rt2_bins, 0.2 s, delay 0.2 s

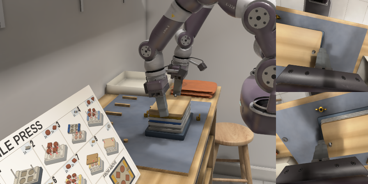R 397 -106 108, 10 -1 -99, 2 100 -1, 0. L 400 108 108, -21 1 -98, 1 100 1, 0. Base. Camera 151 1191 548, 29 -91 -31, -95 -30 -1

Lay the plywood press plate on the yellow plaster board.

0 128 125 136 128 128 130 255 129 130 137 128 128 128 255 128 128 128
